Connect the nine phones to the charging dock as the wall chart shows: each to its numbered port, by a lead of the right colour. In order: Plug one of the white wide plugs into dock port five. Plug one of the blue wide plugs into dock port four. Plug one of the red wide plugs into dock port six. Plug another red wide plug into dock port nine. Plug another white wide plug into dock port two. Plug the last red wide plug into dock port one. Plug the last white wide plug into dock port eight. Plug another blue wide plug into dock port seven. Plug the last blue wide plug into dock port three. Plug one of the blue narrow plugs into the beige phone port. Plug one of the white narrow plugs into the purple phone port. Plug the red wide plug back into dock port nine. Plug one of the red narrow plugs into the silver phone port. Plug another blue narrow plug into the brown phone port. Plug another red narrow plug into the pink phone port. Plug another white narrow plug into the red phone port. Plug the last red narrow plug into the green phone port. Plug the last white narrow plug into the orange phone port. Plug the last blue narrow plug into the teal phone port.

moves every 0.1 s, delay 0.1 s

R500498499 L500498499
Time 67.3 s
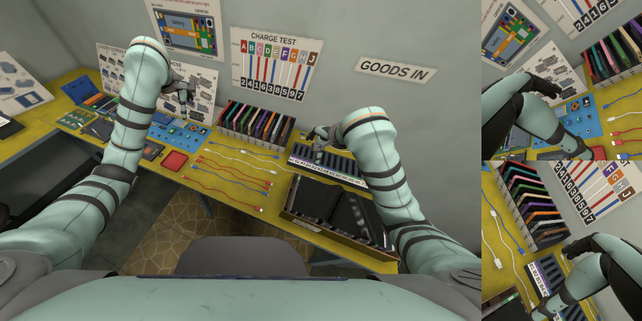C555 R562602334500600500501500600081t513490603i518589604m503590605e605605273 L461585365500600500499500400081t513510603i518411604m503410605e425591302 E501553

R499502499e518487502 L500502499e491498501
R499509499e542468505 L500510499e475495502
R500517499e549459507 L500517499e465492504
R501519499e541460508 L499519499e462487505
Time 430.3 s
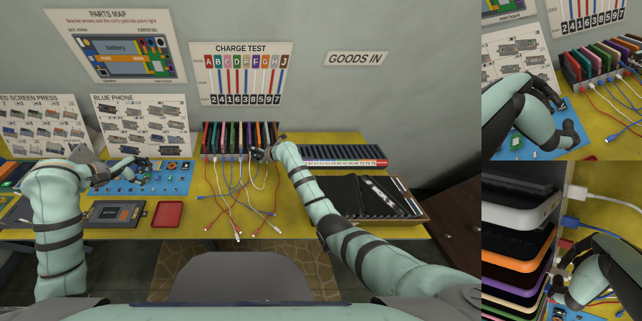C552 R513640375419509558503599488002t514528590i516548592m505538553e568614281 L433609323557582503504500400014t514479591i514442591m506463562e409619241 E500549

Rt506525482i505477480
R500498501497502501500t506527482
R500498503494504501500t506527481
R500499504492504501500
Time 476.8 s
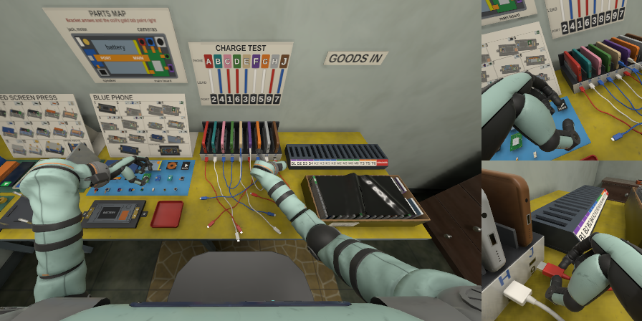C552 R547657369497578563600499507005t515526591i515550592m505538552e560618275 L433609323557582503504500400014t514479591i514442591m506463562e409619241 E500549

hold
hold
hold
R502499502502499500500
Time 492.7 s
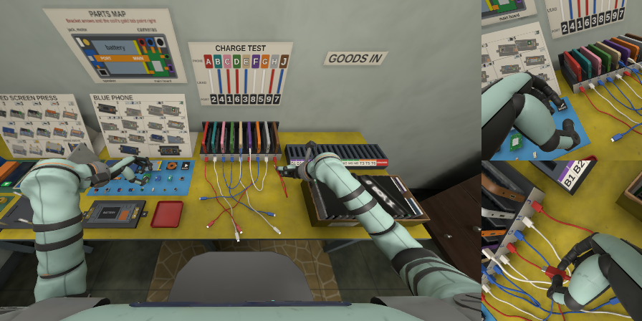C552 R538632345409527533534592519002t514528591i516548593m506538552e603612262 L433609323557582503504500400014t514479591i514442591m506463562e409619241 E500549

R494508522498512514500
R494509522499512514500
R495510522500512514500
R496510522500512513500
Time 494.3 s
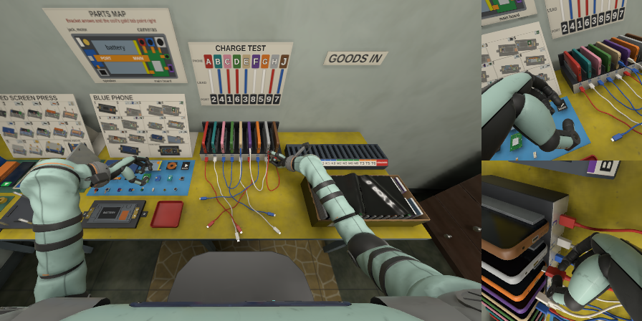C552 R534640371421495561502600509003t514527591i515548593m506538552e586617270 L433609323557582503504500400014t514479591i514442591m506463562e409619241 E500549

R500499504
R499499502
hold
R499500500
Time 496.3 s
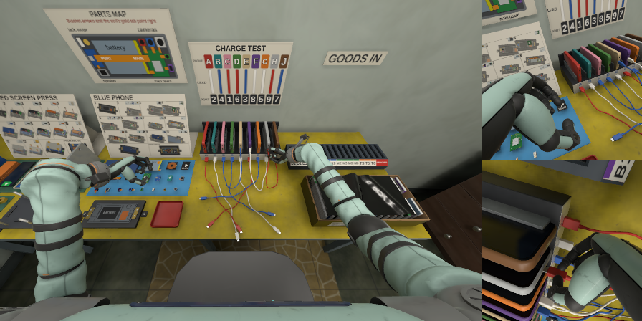C552 R535640374416507554503600492002t513528591i515548592m506538552e587611280 L433609323557582503504500400014t514479591i514442591m506463562e409619241 E500549

R500498503t506527481
hold
R500498503
hold
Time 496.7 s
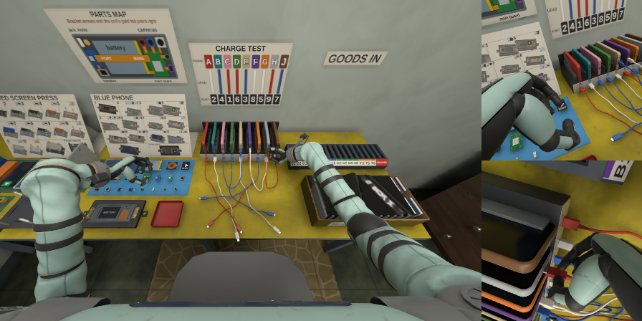C552 R535640374416507554503600491002t513528591i515548593m506538552e587611280 L433609323557582503504501400014t514479591i514442591m506463562e409619241 E500549

hold
R500498502499500500500
R500498502497500500500
R500498502498500496500
R501498502499500493500
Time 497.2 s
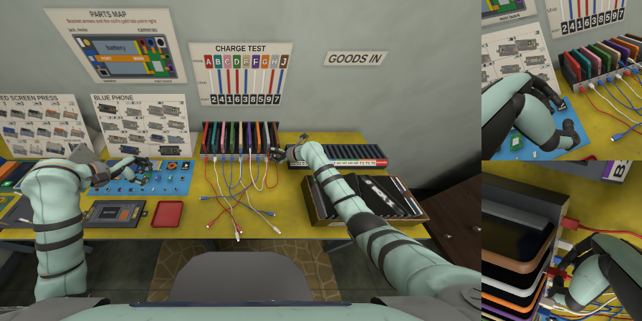C552 R535640374416508554503599489002t513528591i516548593m506538552e587610281 L433609323557582503504501400014t514479591i514442591m506463562e409619241 E500549

R500498502500500495500
R500498502500500499500
R500499502500500507500i506475477
R500500502500500513500
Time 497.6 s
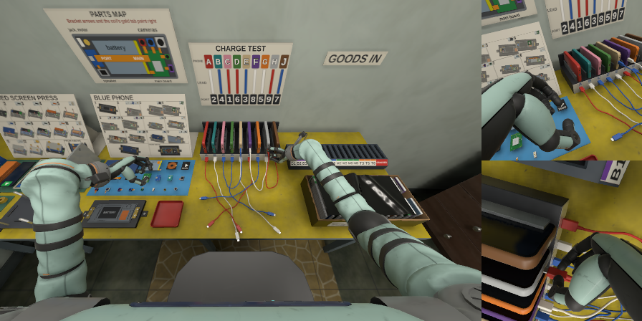C552 R535640374417514554509599489002t513528591i515548593m506538552e587610282 L433609323557582503504501400014t514479591i514442591m506463562e409619241 E500549

R500499503500500510500
hold
R500498503500500497500
R500498503500500494500
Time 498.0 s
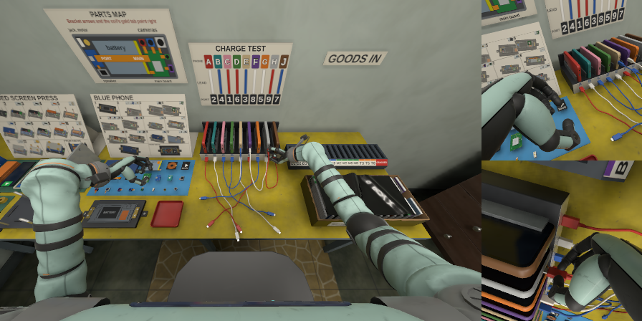C552 R535640375416504554498599489002t513528591i515548593m506538552e586610281 L433609323557582503504501400014t514479591i514442591m506463562e409619242 E500549

R500498503500500495500
hold
hold
R500498504499501500500
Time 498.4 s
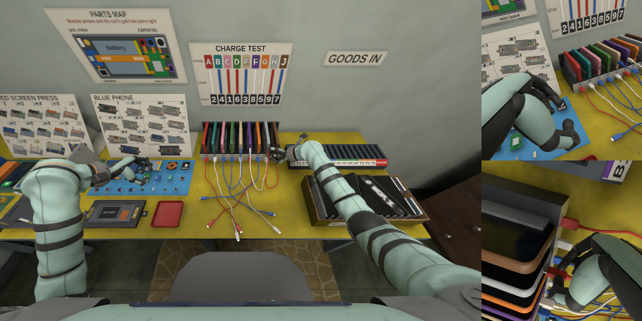C552 R535640375416509554504599489002t513528591i515548593m506538552e587610281 L433609323557582503504501400014t514479591i514442591m506463562e409619241 E500549

R500498505498501500500
R501498507498501501500
R501499507498501501500
R500498505498501500500
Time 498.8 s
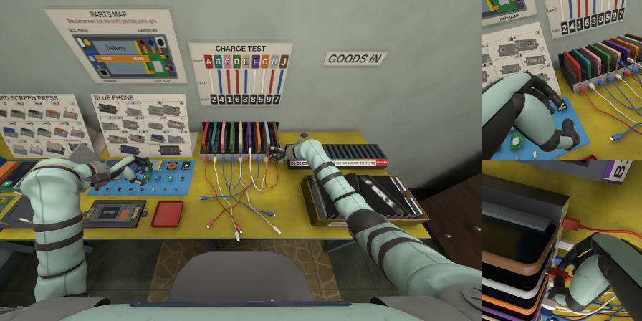C552 R535640376417510555503599487002t511528591i516548593m506538552e587609283 L433609323557582503504501400014t514479591i514442591m506463562e409619242 E500549

hold
hold
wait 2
R500499501t509524483i506477479
R500499499t504512494i502487492
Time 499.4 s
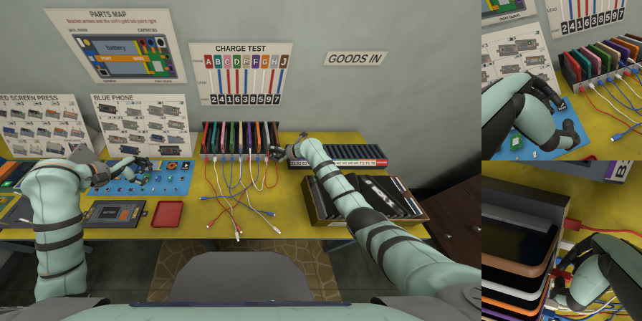C552 R535640376418511556503599485002t511528591i516548593m506538552e586609283 L433609323557582503504501400014t514479591i514442591m506463562e409619241 E500549

Rt499500500i500500501
R500499498501500500500t500499500i500501500
R498498490506501501500t500498500i499502500
R496497482510501503500t500497500i499503499
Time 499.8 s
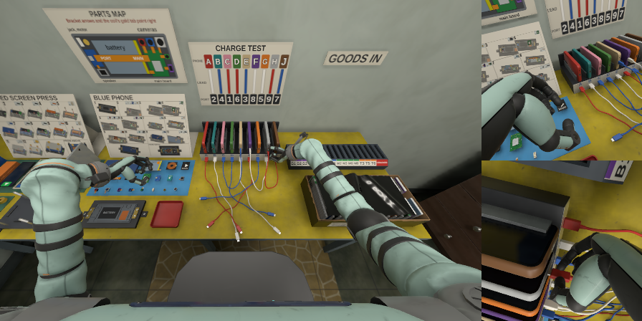C552 R535640375418510556503599487004t510527591i516549593m506538552e587611279 L433609323557582503504500400014t514479591i514442591m506463562e409619241 E500549

R498497485507501502500t500496499i500504499
R500497493t501496500i499505499m500499504
Rt503499500i500503499m500500505
Rt503501500m500500506
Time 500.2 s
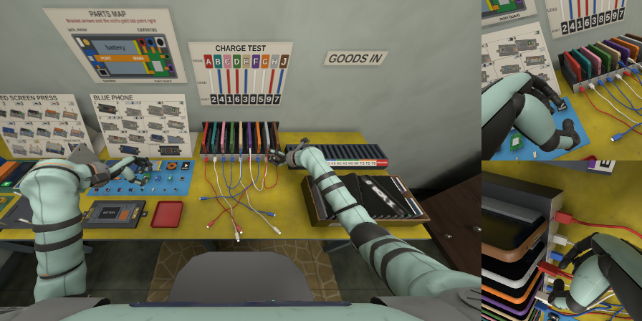C552 R534640371418504558501600495009t511523590i515554592m506537554e588614275 L433609323557582503504501400014t514479591i514442591m506463562e409619241 E500549

Rt503502500m500500505
Rm500500504
R500499498t501505500i500495500m500499504
R499500498
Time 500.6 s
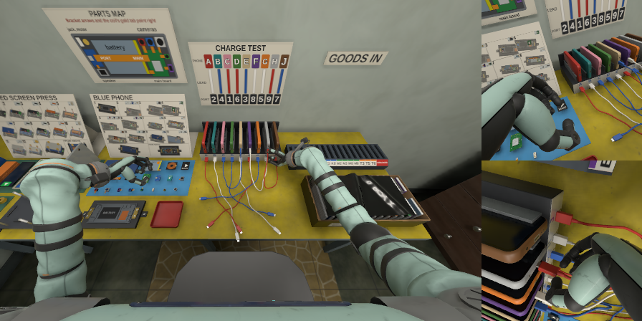C552 R534640370418504558501600495008t514525590i515554592m506537560e588614274 L433609323557582503504500400014t514479591i514442591m506463562e409619240 E500549

R498500499i500495500
Ri500496500
hold
R502497499t500502500i500499500
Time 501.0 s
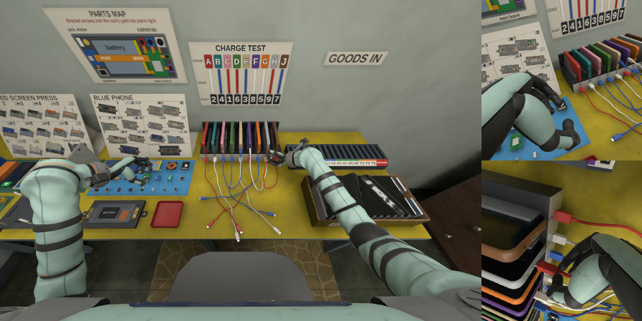C552 R533640370418504558501600495001t514529591i515549592m506536562e588614275 L433609323557582503504500400014t514479591i514442591m506463562e409619241 E500549

R503497499499500500500t501505497i501493496m500500499e498500501
R502497499498500500500t501509494i502489493m500500497
R501497500t501507495i502491494
R501498502t501508496i502490495m500500497
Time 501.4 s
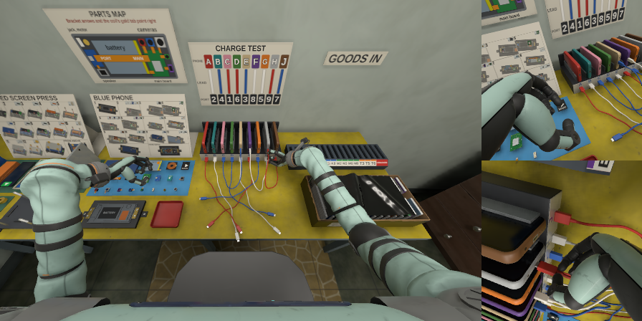C552 R534640370418505558501600493001t515529591i515548592m506536561e587614275 L433609323557582503504500400014t514479591i514442591m506463562e409619241 E500549

R501498503t500507497i501491496m500500497
R500498503
R500498504t502508496i502490495m500500497
R500498505t502509495i502490494
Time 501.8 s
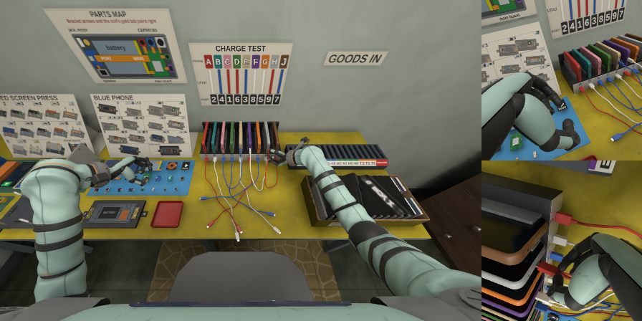C552 R534640372418505557501600493001t513529591i515548592m506536557e587613276 L433609323557582503504501400014t514479591i514442591m506463562e409619241 E500549

R501498505m500500497
hold
Rt504511495i502489494
Ri502489493m500501499
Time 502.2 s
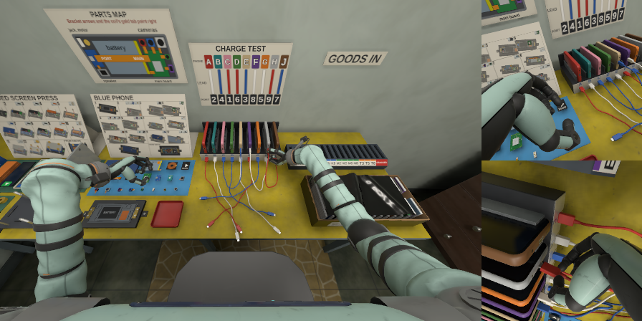C552 R534640373418505558501600493002t512528590i515548592m506536555e587613277 L433609323557582503504501400014t514479591i514442591m506463562e409620241 E500549

Rt504512494m500501499
Ri500488493
Ri497488492m500501499
Rt505512495i497487492
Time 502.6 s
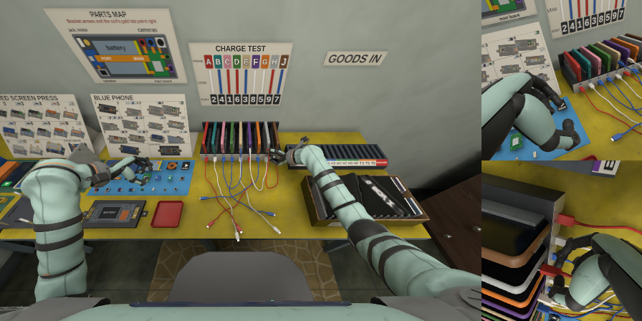C552 R534640373418505558501600492001t512529590i520548592m506537553e587613277 L433609323557582503504500400014t514479591i514442591m506463562e409619241 E500549

hold
Ri501487492
hold
hold
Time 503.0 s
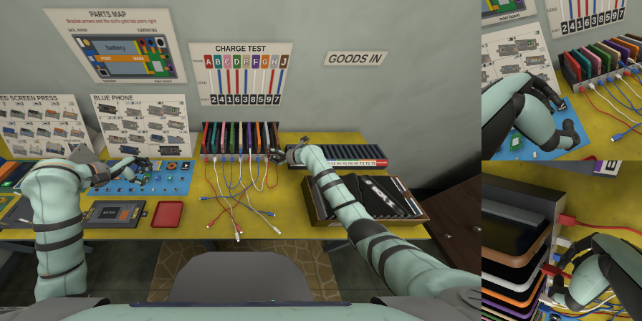C552 R534640373418505558501600493002t513528590i517548592m506538553e587613277 L433609323557582503504500400014t514479591i514442591m506463562e409619241 E500549

Rt505512495i502488493
hold
Rt503507497i502493496
R500499499t500501499i500499499
